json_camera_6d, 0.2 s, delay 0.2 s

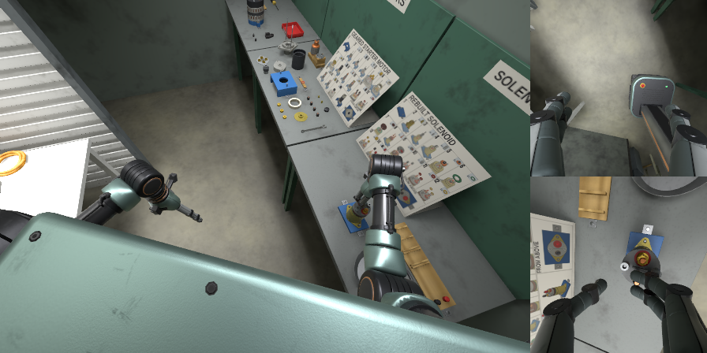R 374 74 788, 24 42 88, -85 52 -2, 32, tips 0 -25 146, 12 24 146, -12 24 147. L -288 122 716, 0 50 87, 97 21 -12, 126, tips 0 75 145, 12 -74 147, -12 -74 147. Base. Camera 1660, 0 -50 -86
{"right": {"position": [0.374, 0.074, 0.788], "rotation": [0.469, 0.740, -0.482, -0.851, 0.525, -0.022], "gripper": 0.032, "thumb": [0.000, -0.025, 0.146], "index": [0.012, 0.024, 0.146], "middle": [-0.012, 0.024, 0.147]}, "left": {"position": [-0.288, 0.122, 0.716], "rotation": [0.245, -0.839, 0.486, 0.969, 0.213, -0.122], "gripper": 0.126, "thumb": [0.000, 0.075, 0.145], "index": [0.012, -0.074, 0.147], "middle": [-0.012, -0.074, 0.147]}, "base": [0.000, 0.000, 0.000]}

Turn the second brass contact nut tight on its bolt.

{"right": {"position": [0.371, 0.083, 0.797], "rotation": [0.468, 0.741, -0.481, -0.852, 0.524, -0.021], "gripper": 0.032, "thumb": [0.000, -0.025, 0.146], "index": [0.012, 0.024, 0.147], "middle": [-0.012, 0.024, 0.147]}, "left": {"position": [-0.288, 0.122, 0.716], "rotation": [0.245, -0.839, 0.486, 0.969, 0.213, -0.121], "gripper": 0.126, "thumb": [0.000, 0.075, 0.145], "index": [0.012, -0.074, 0.147], "middle": [-0.012, -0.074, 0.147]}, "base": [0.000, 0.000, 0.000]}
